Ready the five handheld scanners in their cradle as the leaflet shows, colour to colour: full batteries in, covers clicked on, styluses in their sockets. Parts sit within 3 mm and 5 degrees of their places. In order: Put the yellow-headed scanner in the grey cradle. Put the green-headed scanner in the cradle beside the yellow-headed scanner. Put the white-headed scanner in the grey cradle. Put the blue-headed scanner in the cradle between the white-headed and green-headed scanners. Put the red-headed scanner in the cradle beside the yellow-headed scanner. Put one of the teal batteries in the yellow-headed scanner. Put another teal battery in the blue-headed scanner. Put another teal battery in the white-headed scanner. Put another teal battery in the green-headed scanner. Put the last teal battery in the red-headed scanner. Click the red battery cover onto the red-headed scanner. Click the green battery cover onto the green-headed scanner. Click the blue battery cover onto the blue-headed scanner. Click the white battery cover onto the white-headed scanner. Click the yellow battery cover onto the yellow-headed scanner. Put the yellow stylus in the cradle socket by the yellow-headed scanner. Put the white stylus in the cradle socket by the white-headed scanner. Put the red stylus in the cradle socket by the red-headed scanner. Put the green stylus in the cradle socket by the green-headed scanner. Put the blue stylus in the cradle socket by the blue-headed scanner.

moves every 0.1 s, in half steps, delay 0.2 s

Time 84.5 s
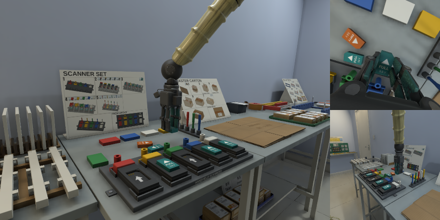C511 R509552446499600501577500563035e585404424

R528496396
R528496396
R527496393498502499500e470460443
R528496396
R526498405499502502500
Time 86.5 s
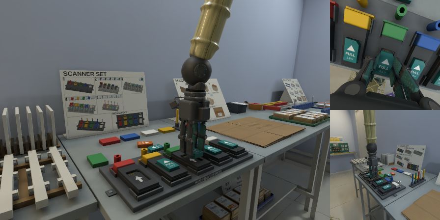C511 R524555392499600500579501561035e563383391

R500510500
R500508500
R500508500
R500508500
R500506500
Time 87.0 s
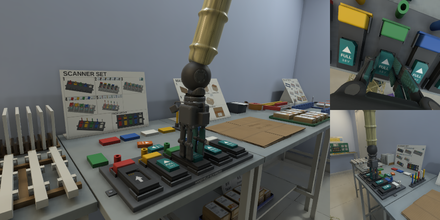C511 R524558392499600500579501561035e560386392

hold
hold
R501502498500500500513
hold
hold
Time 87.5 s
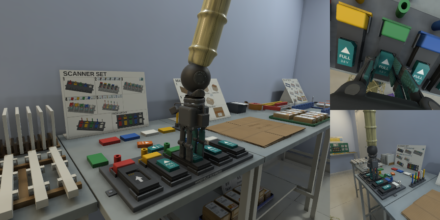C511 R524559392499600500579501561035e559387392

hold
R497490500
R495476506
R482470521500500500528e542492527
R459476544e544508548
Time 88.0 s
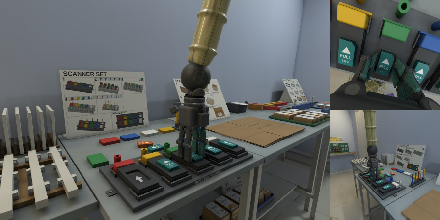C511 R523557393500600500579501561048e561385392

R442486564500498500500e536524559
R435494574e525536561
R433498577500498500500e514542555
R431500576500496500500e506546549
R431508576e497550545
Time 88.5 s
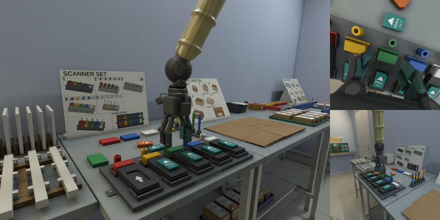C511 R510553408500600500579501562076e569390404

R436518572502498501500e486552539
R451526556e481546528
R471534528
R488528509
R497514500
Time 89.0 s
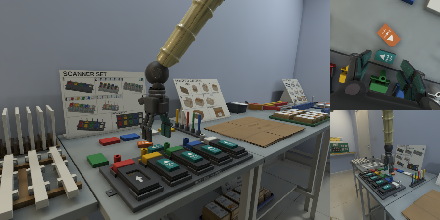C511 R494557426500600499577500563076e568404416

hold
hold
R498498499
hold
hold
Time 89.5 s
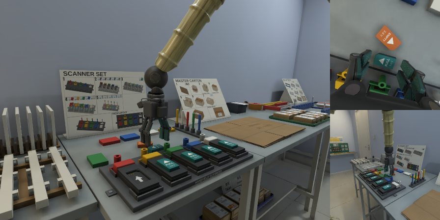C511 R494560427499600500577500563076e566407417

R502500501
hold
hold
R500514500500498500500
R499526502
R499530502
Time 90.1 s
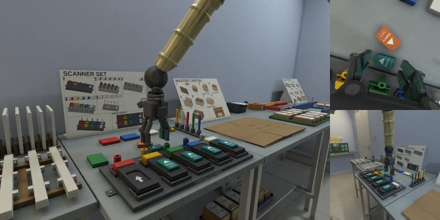C511 R493560427499600500577501564076e565408417

R500524500
R501514498
hold
hold
R500500500500500500477
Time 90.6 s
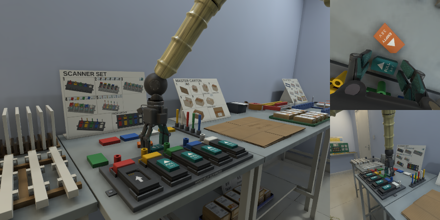C511 R493567427499600500577501564076e562411418

hold
hold
hold
Re504502505
Re517510518
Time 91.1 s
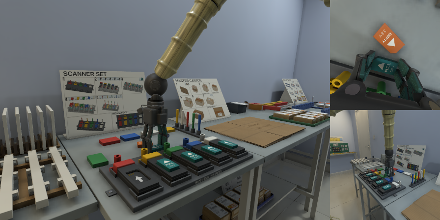C511 R493567427499600500577501564061e562411418

Re528518529
R500500500500500500490e533522532
R501500498e534524535
Re535528536
R498490499e532518527
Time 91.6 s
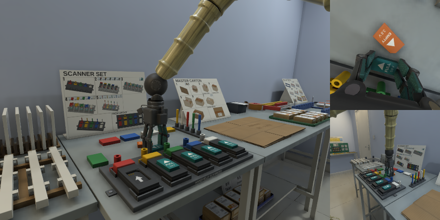C511 R493567427499600500577500564061e567414423

R500470497e530496510
R499448492500504500500e525472494
R497434480500514500500e519454482
R496438469500522500500e508450473
R496460459500530500500e491456466
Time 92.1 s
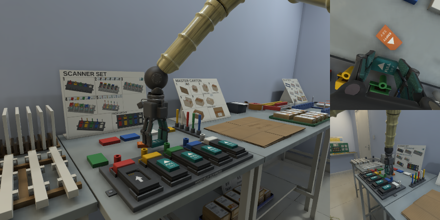C511 R493556425499600500580501560061e577412426

R495482454500534500500
R494494451498536499500
R494498451498536499500
R494498451500534500500
R496498452500534500500e464476458
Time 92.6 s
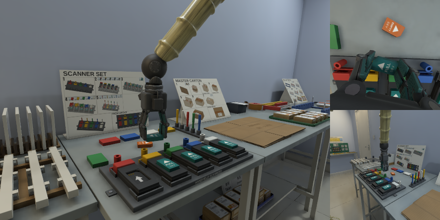C511 R492551413499600500595501532061e570402416

R494498451500536500500e467478458
R494500451500536500500e465478454
R494500451500536500500e466480452
R494498451500536500500e466478452
R497498450500534500500e465480449
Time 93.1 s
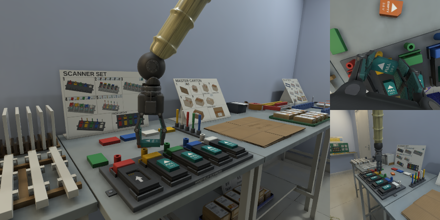C511 R490551399499600500600501497061e559395402

R496498452500534500500e467482448
R494498451498536499500e469484447
R494498451497536500500e469484447
R494500451499534502500e471486446
R496500452500534500500e472488447
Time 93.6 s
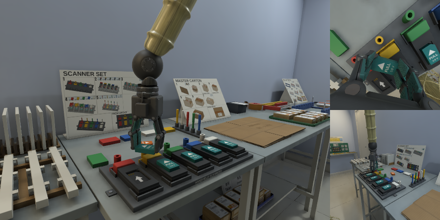C511 R489551385499600500593500464061e550390387

R496500452500536500500e473488445
R494498451500536500500e473488445
R494498451500534500500
R496500452500534500500
R496504455500532500500
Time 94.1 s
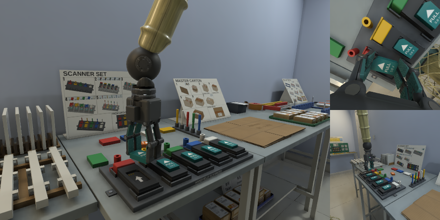C511 R488551373499600500578501437061e543387374

R495508464500526500500
R497516478499516502500
R498516489497508500500
R500508497
R500502500500500500500
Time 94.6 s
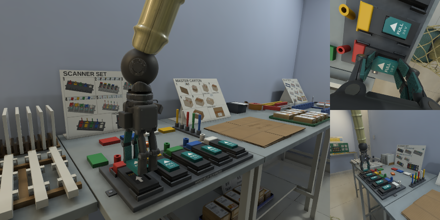C511 R487554364499600500561501421061e537386361

hold
hold
hold
hold
hold
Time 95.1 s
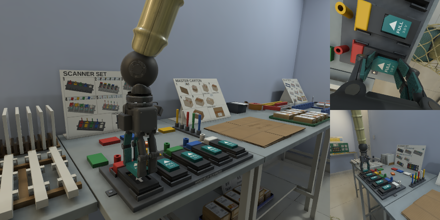C511 R487555363499600500560500420061e536387362

hold
hold
R502500501
hold
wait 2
R500506500
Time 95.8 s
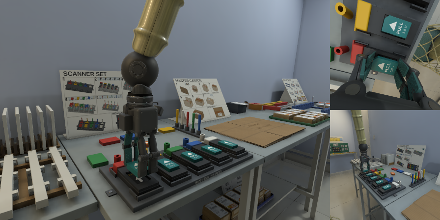C511 R487555364499600500560500420061e536387362

R500512500501500498500
R498512499
R498512499
R501510498
R503510500
R502508501
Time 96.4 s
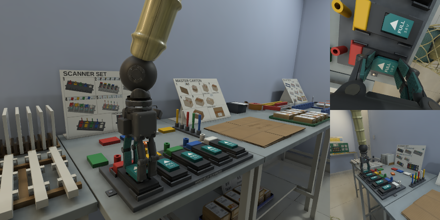C511 R486558364500600500560500420061e533389361

R500508500
hold
hold
R500502500500500500513
hold
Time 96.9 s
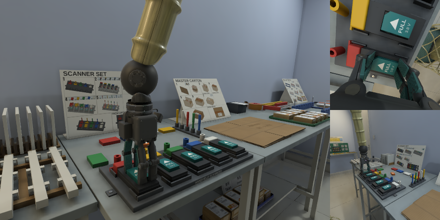C511 R487559364500600500560500420061e532391361

hold
hold
R499490502
R498476506
R488470523500500500490e525488526
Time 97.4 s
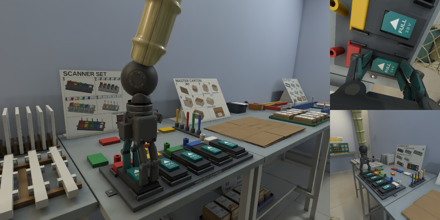C511 R487560364500600500560500420074e532390361

R475476551
R461486576
R454494588
R451496589e508530566
R453498590500500500500
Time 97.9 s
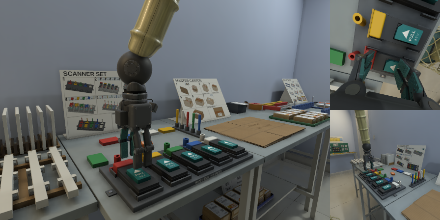C511 R481554374500600500560500420064e537390369

R453500593
R452502591
R451500589e500540550
R453500590e500542550
R453500590e498546546
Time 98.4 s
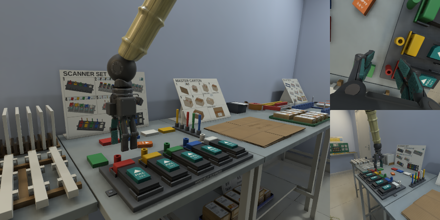C511 R467553402500600499560499420064e539402390

R452500591
R450500590
R451502589
R454506585e491560538
R456514582
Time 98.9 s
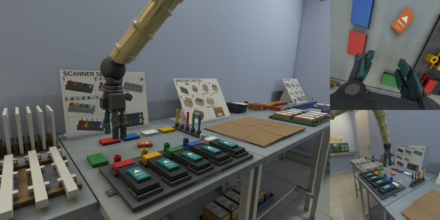C511 R454553428500600499560499420064e537416401

R465524564
R479532534
R492526511
hold
R498502499
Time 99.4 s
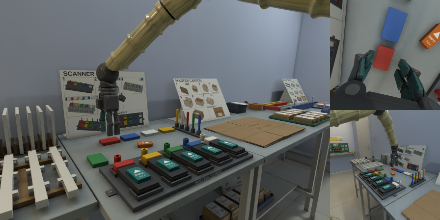C511 R445558445500600499560499420064e534430408

hold
R500500500
hold
hold
hold
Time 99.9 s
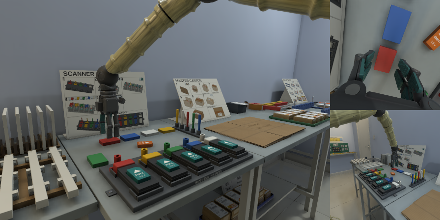C511 R445560445500600500560500420064e534431408

R500514500
R500528500
R500534500500500503500
R500528500
R501514498500500500500
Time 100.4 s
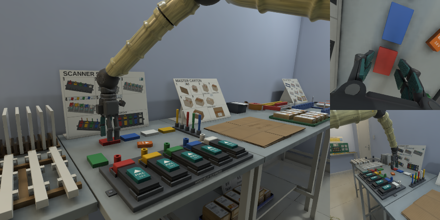C511 R445565445499600500560501420064e533434408

hold
R500500500
R501500498500500500477
hold
hold
